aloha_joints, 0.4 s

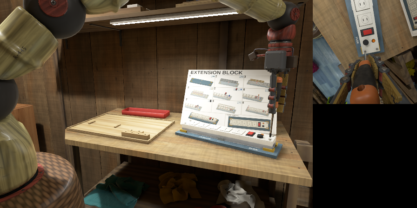R joints 30 44 12 51 0 73 68, 708 -385 965, 0 -1 -100, 99 -13 0, 27. Torso joints 140. Base. Camera -48 -530 1130, 74 64 -21, 65 -76 -2
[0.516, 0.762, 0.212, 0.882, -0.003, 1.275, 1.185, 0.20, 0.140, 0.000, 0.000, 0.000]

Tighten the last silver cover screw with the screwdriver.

[0.516, 0.778, 0.204, 0.865, 0.003, 1.285, 0.249, 0.00, 0.140, 0.000, 0.000, 0.000]
